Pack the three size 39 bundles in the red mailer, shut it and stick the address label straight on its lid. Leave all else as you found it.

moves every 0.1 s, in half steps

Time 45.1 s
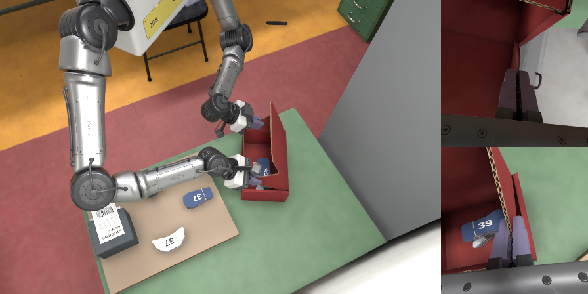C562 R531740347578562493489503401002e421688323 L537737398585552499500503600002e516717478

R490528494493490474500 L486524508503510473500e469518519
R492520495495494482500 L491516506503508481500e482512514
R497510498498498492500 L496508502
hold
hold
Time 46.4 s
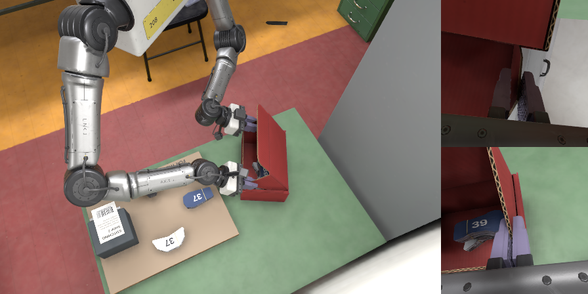C562 R529744346587550495495500400002e415693328 L534741399592539495505500600013e511720481

hold
hold
L497498501
L480488502e479508503
L464478505499504502522e460516511
L455472512500512507500e460520529
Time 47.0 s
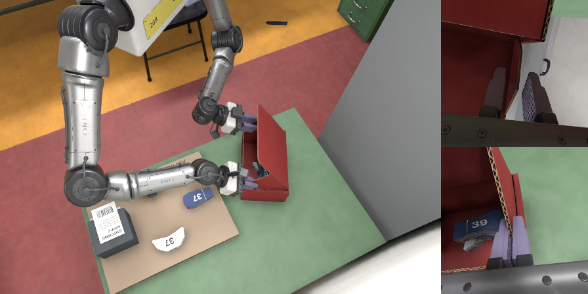C562 R530744346587550495495500400002e415693328 L531738399591540494506501600024e507722482

L463468517499522513540e472518544
L476466520498528515537
L482468522498530515536
L493470522500532514500
L505472522500532514522
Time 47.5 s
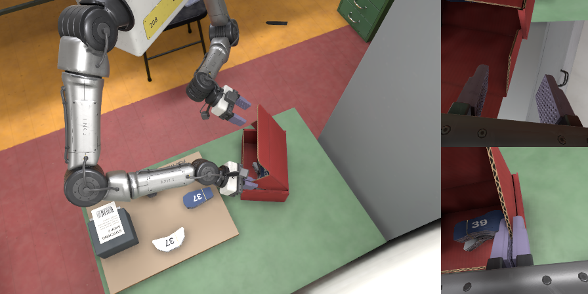C562 R530744346587550495495500400002e415693328 L524730404581552472530504595065e507724494

L520474524499534513500
L529476525498538511500
L536476525498540511500e572470569
L542476524498540511500e578460568
L543474518499540509500e578452563
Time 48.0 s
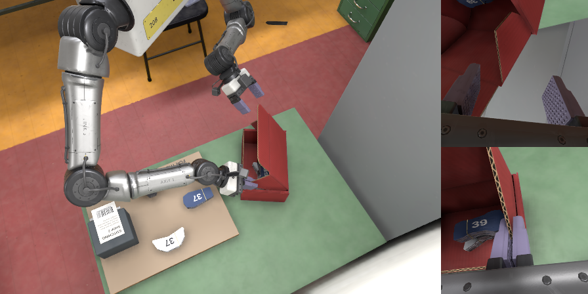C562 R530744345587550495494500400002e415693328 L532723411561559447560510579078e523718512

L542474512499540509500
L540474504499540509500
L538474500501542510500
L535472496502542508500
L536470492500542507500
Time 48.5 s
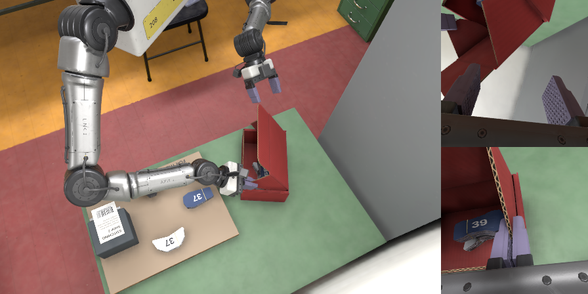C562 R530744345587550495494500400002e415693328 L542716412533563429584515552078e542703523

L532472487499542509500
L531472484501542510500
L528470478502542508500
L525472471502540508500
L522476464500536507500
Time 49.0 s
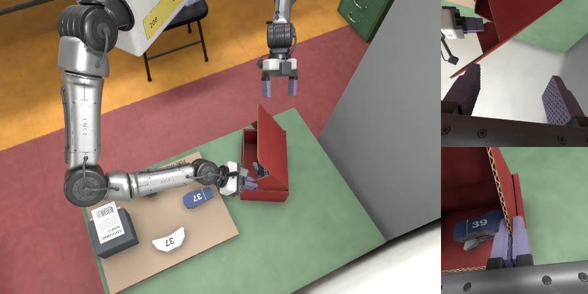C562 R530744346587550495494500400002e415693328 L549709407503564423596521521078e557684523

L518480457500532507500e539450456
L507484443501528506500
L500488432501522503500
L494496435501514503500
L491504447
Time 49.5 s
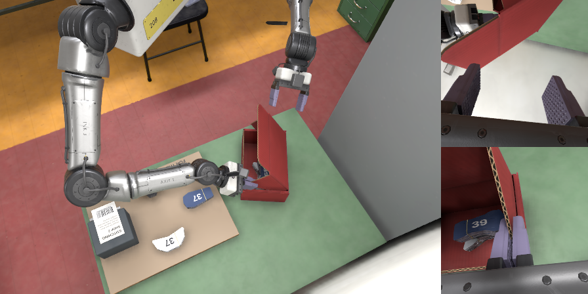C562 R530744345587550495495500400002e415693328 L552705392480564426597525496078e564677508

L482512472500502500500
L472518492
L465522504
L463524503
L466530502
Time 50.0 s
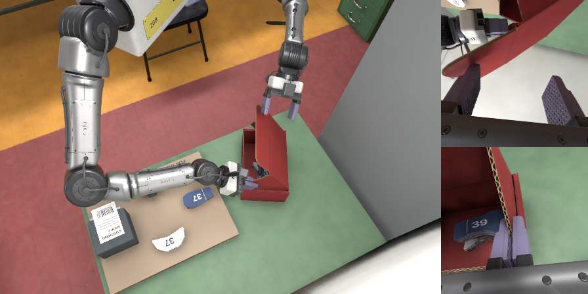C562 R530744346587550495494500400002e415693328 L546708388480564426597525495078e562681504

R500500500 L468538501
L477546502
L487550501500500500492
L494552501
L502552501501500498484
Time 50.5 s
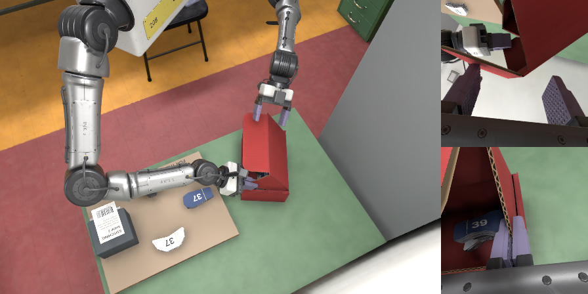C562 R530744346587549495495500400002e415694328 L540719388479563425596526495078e558687504

L512546500
L514540500
L521540501
hold
hold
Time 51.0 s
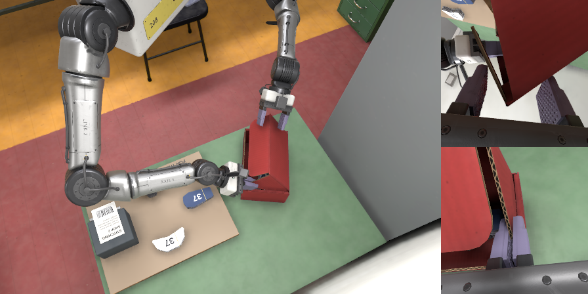C562 R530744345587549495494500400002e415694328 L543725388478563426596527495063e557689504

L500510500
hold
hold
L500510500505502492490
L500510500510504485490
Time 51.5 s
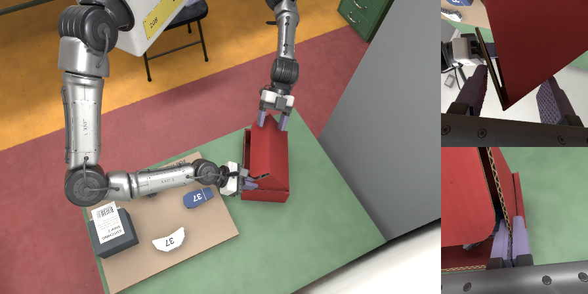C562 R530744345587550495494500400002e415694328 L543726388480564426597525495063e557689504

L501510498512506481493
R497500501500500500518 L501508498511506483500e509484482
L498506499506504490500
hold
hold
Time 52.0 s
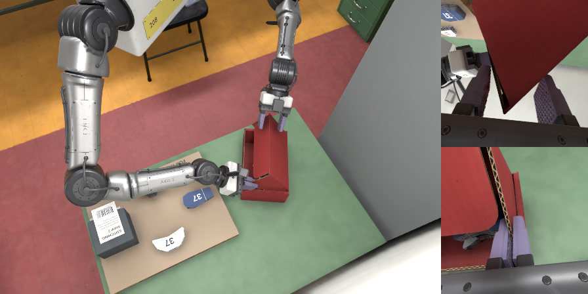C562 R529744345587550495494500400007e415693328 L542727388484571431599515492056e559686500

hold
hold
R497498501
R478488501
R454474502
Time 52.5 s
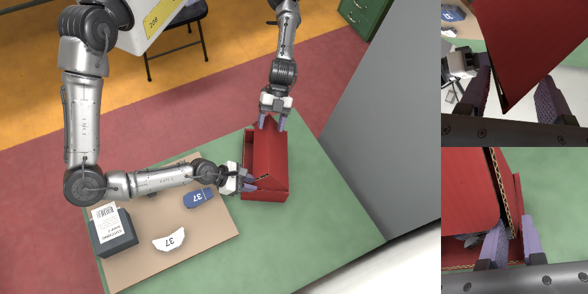C562 R528743346587550495494500400020e413692328 L543727388484571431599515492056e558686500

R431462504
R421456505 L502504501501500498500
R432460502 L496508502501500491500
R453472504e462460486 L492512502500500486500
R476486504e483476489 L489516503500500481500
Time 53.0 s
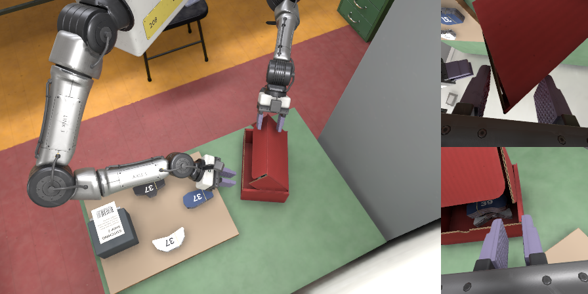C562 R511733346587550495494500400020e398682324 L541728388487572431599510492056e558687500

Re495492497 L489518503498500480500
L489518503499500478500
L489518503498500480500
L492518502499500483500
R500500500 L494516501500498486500
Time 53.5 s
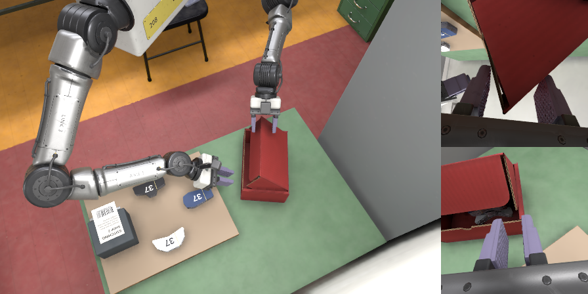C562 R510733347587550495494500400020e398681324 L538731388498572430600495492056e554692500

L499510502501498491500
L502506501500500496500
hold
hold
R476508501489502503506 L499510502501500491500
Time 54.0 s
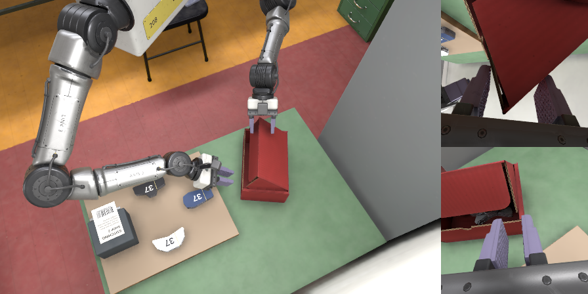C562 R510733347587550495494500400020e398681324 L537733388502571430599490492056e553693500

R450518504476504504514 L494518501500500481500
R423530506466508505500 L489526503499500476500
R409534506459510505522 L489526503499500476504
R401534504455510505500 L492526502499500478500
R399532503454510506511 L492526502501500484512
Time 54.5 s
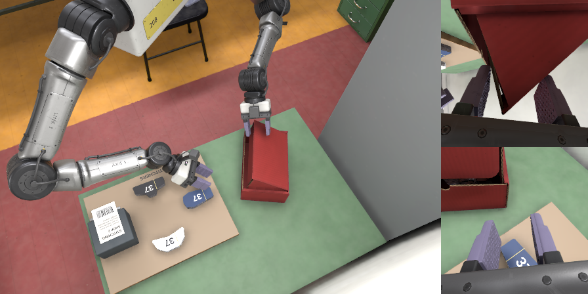C562 R493739348584549476489473404040e385681330 L534737388513569429596474492056e548699500

R400530498454512509500 L491524504500500496500
R400526494456512510500e461488518 L489520503501500506512
R400522487457512513500e468482510 L489516503500500514500
R395518479457512516500 L486514500502500520504
R394514474459514519500 L483516501501500524500
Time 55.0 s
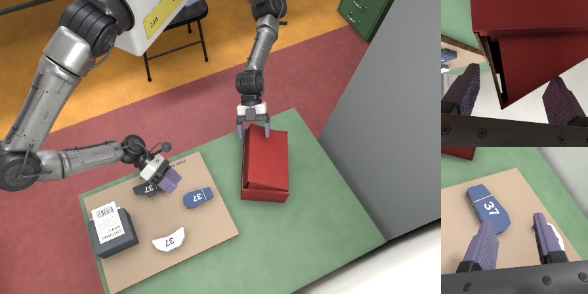C562 R463746345575541447485433427046e374677334 L531742389511570429597478492080e546701500

R395510472462514519500 L487514501503500525500
R399506477465514518500 L492514502503500525500
R400502482468512520500 L496514500503500525500
R399500491470514521500 L499516502503500525500
R396498496472514522500 L500516500502500523500
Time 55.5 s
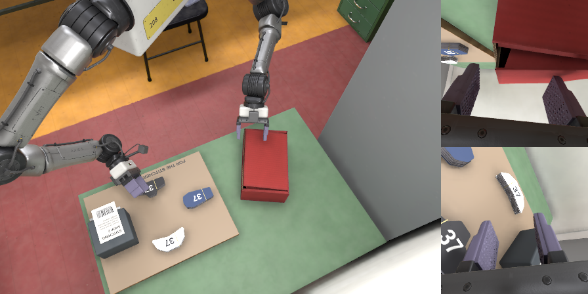C562 R436747340560533428492412453046e368671336 L529745389495572431600500492080e548699500

R394494507475514522500 L502514501501500517500
R395492510476514520500 L502506501501500513500
R406492510478512519500 L501486503e514484500
R421494505482512517500 L501464506
R440498491486510515500 L503450507
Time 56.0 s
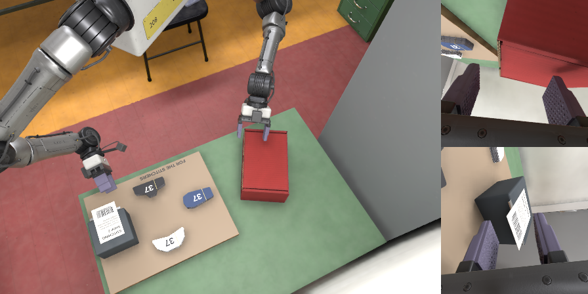C562 R413746342548527416504404471046e362668339 L529745389488572431599509492080e551696500

R458504476488508511500 L504450509
R481508467491506506500 L506458513502502497500
R498508466495504504500 L510470518504502493506
R504506479 L513482520505504492500
R503502492 L517490522506506490510
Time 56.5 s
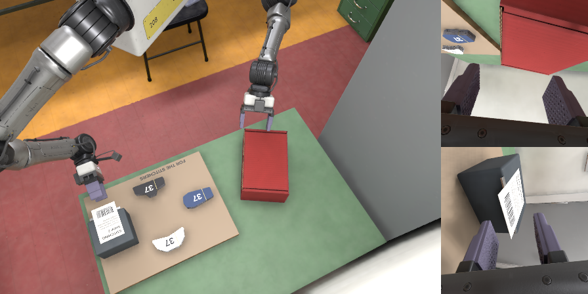C562 R406747335541524412510403479046e363667338 L531734393490574433599506491080e555691503

L519498526508508486500
L521502527510508485510
L522504525510508485500
L518506523508506486500
L510504514505504492500
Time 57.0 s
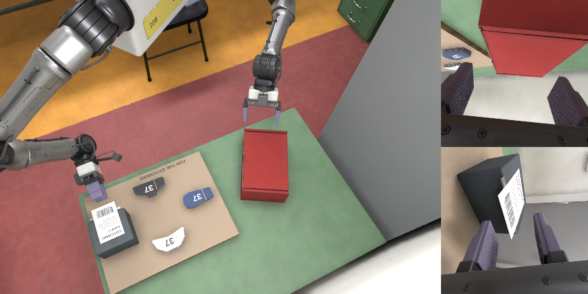C562 R406747335541524412510403478046e363667338 L537734400495580440598494484094e558686507

hold
hold
hold
hold
R507506481
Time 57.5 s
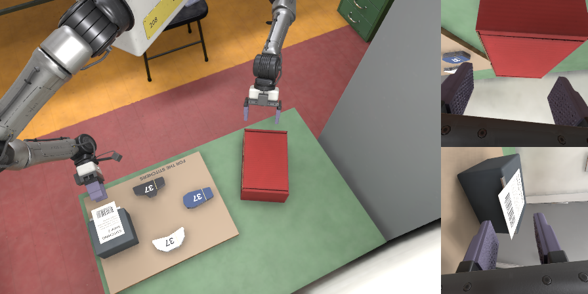C562 R406747335541524412510403478046e363667338 L537735401496581441598492483094e559686507

R513510464
R518510460e518500483
R515508469e513500487
R508506484
hold
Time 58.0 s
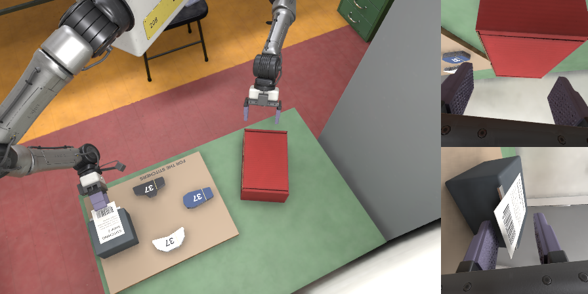C562 R409749327541524412510403478046e365667336 L537735401496580441598492483094e559686507

hold
R500500500500500500460
R500500500500500500460
R500500500500500500460
hold
R500500500500500500460
hold
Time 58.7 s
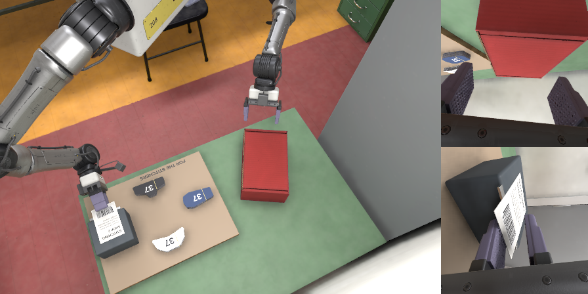C562 R409749327541524412510403478022e365667336 L537735401496580441598492483094e559686507

hold
hold
hold
hold
hold
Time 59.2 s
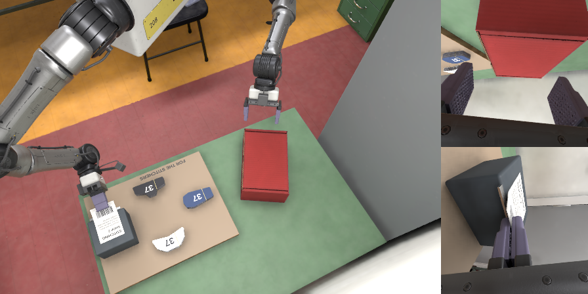C562 R409749327541524412510403478000e365667336 L537735401496580441598493483094e559686507

hold
R498472503
R496444510
R494420513
R496412514
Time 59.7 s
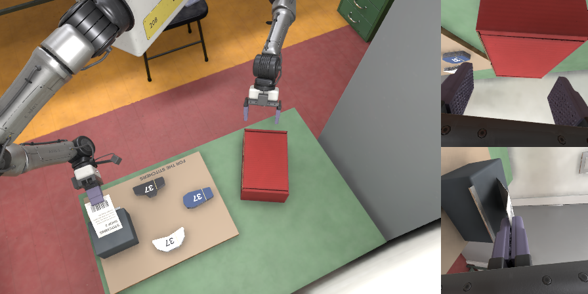C562 R408737329541524412510403478000e367659331 L537735401496580441598493483094e559686507

R508422514500498500500
R524440515500494500500
R548456518500490500500
R568466519502488501500
R588474522502486501500
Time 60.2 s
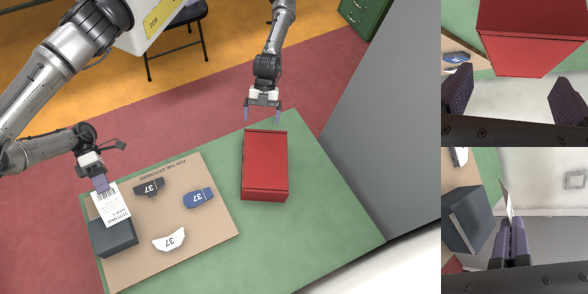C562 R417724333546525415512403478000e373650324 L537735401496580441598493483094e559686507

R599482522502484501500
R608488523503482502500
R611492522503480502500
R613494523503478502500
R612498525503478502500
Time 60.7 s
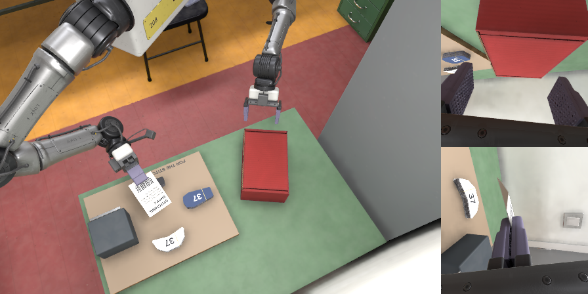C562 R448721340560529425518404478000e372659327 L537735401496580441598492483094e559686507

R612498525503478502500
R613498526505478503500
R614496529504476505500e528570515
R612496532504476505500e539570513
R610496536504474505500
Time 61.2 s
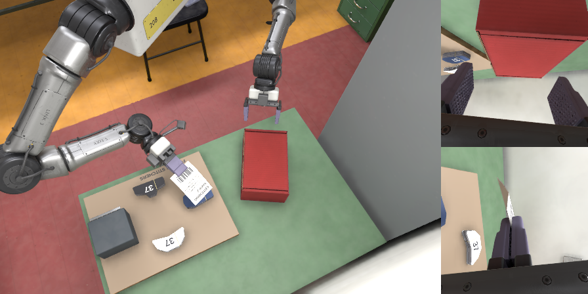C562 R477720347572533439526406479000e378677332 L537735401496580441598492483094e559686507

R609496540506470506500
R606494545507466507500
R604492549506464509500
R604494553505464510500
R604496553505464510500
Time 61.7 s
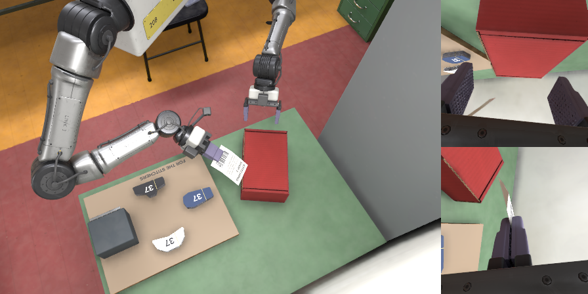C562 R505718360584541465539409485000e394692333 L537735401496580441598492483094e559686507

R605498551506464513500
R604502549505464515500
R599510546503466514500e603512489
R590520540504472512500e594508493
R567530528504480509500
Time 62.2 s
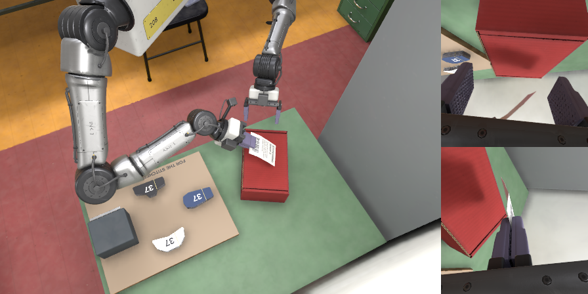C562 R530720371585551490551414495000e420697331 L537735401496580441598492483094e559686507

R543534515501488506500
R518524504
R506510501
hold
hold
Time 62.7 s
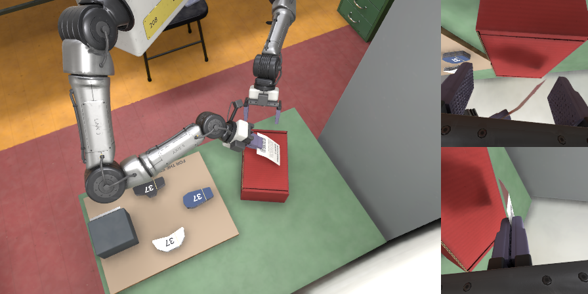C562 R534724372585553494553415496000e425699332 L537735401496580441598492483094e559686507

R500520500
R501538498
R502548501
R502548501
R499548502
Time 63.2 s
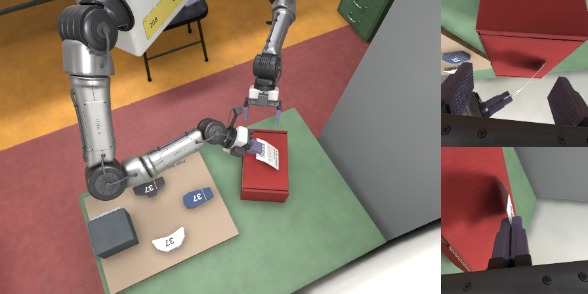C562 R534734372585553494553415496000e424702335 L537735401496580441598492483094e559686507

R494548501
R491546499500502500500
R488546500
R490542501
R490536501
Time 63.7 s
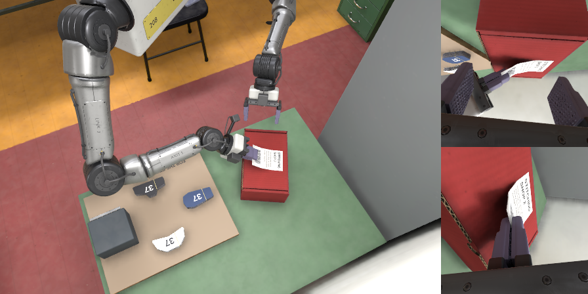C562 R532745373585553493553415496000e421706340 L537735401496581441598493483094e559686507

R496522500
hold
hold
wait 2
R500500500500500500510
R500500500500500500509
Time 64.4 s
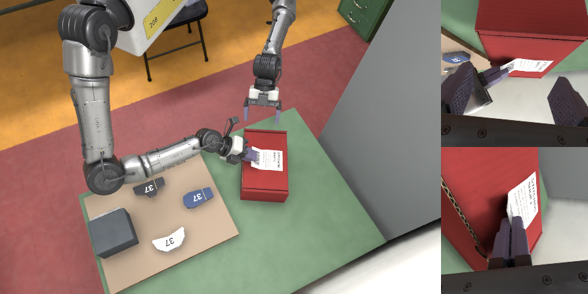C562 R532748373585553493553415496000e420707341 L537735401496580441598493483094e559686507

hold
hold
hold
hold
R497498501
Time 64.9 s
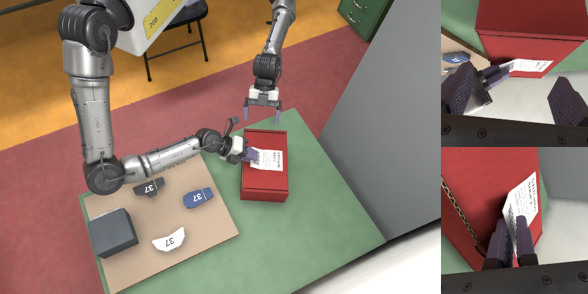C562 R532748373585553493553415496009e420707341 L537735401496580441598493483094e559686507

R486496500501500503500
R471492501
R466490502501500506500 L500500500
R473488502501500510500
R499486502501500510500
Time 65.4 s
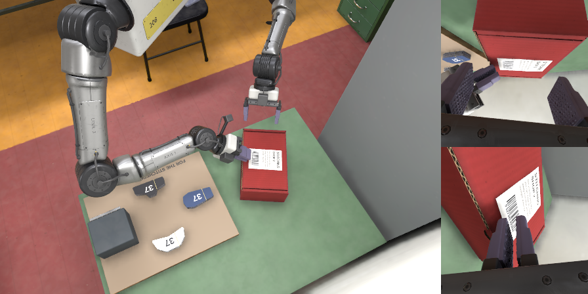C562 R525746373582557493556418495009e417704338 L537735401496580441598493483094e559686507

R523488498501500510500
R536502499501500510500
R537514497501500510500
R527524498
R514526500
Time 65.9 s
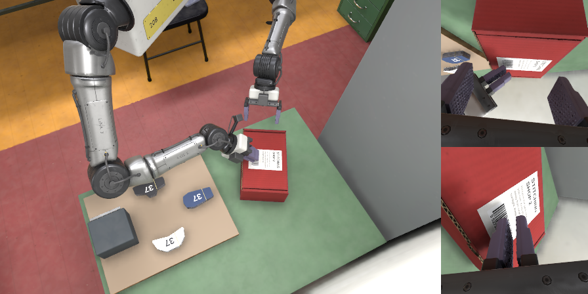C562 R533747372578563494563422495009e426704338 L537735401496580441598492483094e559686507

R503518499
R500506500
R503490499
R510478499
R535478496
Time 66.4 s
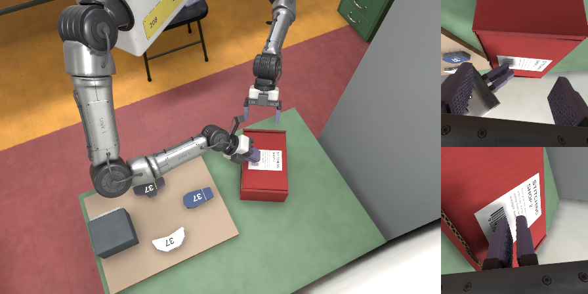C562 R534747372578563494563422495009e427704338 L537735401496580441598493483094e559686507

R557492496
R549510498
R523522498
R501520498
R500506500
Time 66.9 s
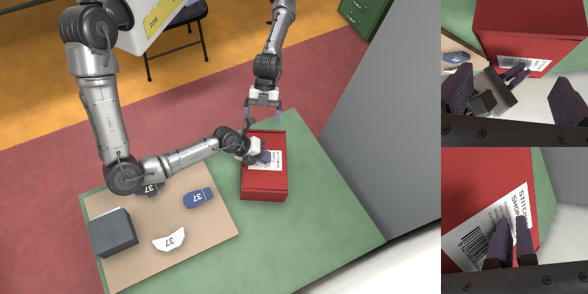C562 R543749371578563494562422495008e434705340 L537735401496580441598493483094e559686507

R502490501
R510478499
R535480496
R557492496
R547508496
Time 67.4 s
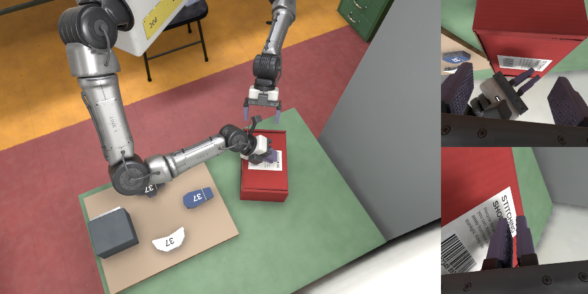C562 R548746371578563494563422495009e440704340 L537735401496580441598493483094e559686507

R522520499
R503520499
hold
hold
R497482501500500500514
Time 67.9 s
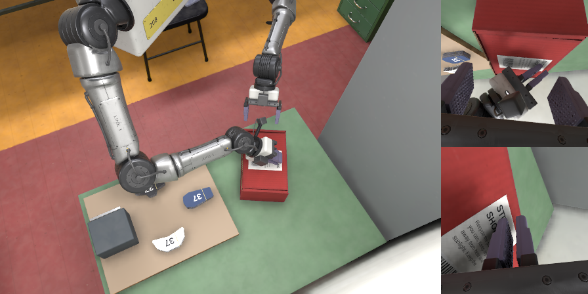C562 R552748371578563494562422495008e443705341 L537735401496580441598492483094e559686507

R494462501500500500530
R488450500
R484450499499500497540
R477452502499500497540
R472452504499500497540
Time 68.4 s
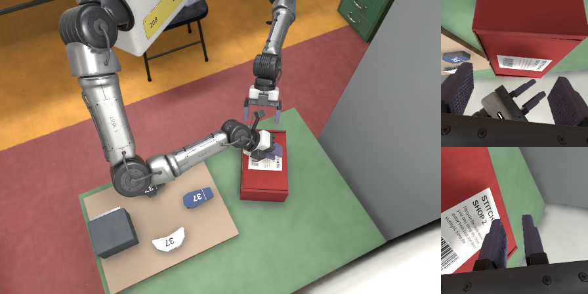C562 R549737371578562493562421495026e440702337 L537735401496580441598493483094e559686507

R466452502500500496540
R461454502500500496540
R457458504500500496540
R457462504499500494540
R460468503499500494539e468484483
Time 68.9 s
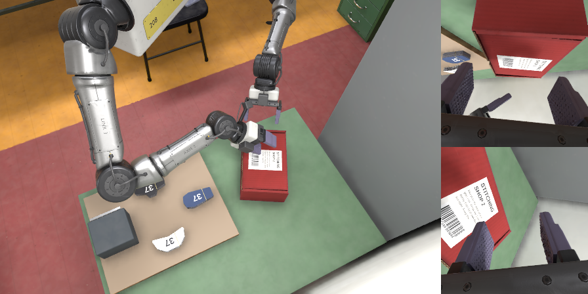C562 R538725372581559493558419495064e431699332 L537735401496580441598493483094e559686507

R466474502
R478484501
hold
hold
hold
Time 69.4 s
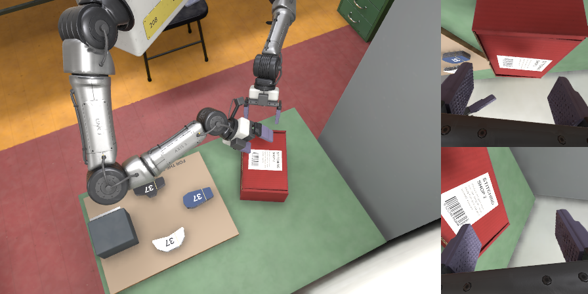C562 R534721372582558493557418495094e428696330 L537735401496580441598493483094e559686507

hold
hold
hold
hold
hold
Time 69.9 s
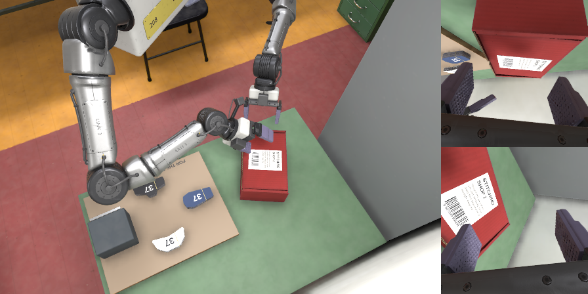C562 R534721372582558493557418495094e428696330 L537735401496580441598493483094e559686507

hold
hold
hold
hold
hold
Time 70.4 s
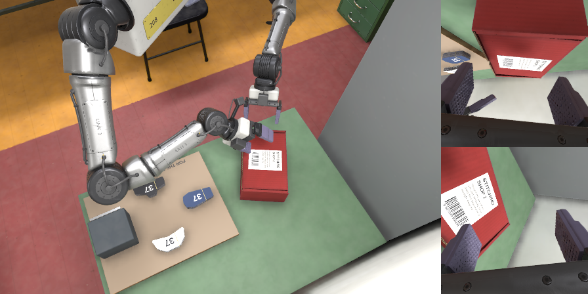C562 R534721372581558493557418495094e428696330 L537735401496580441598493483094e559686507

done
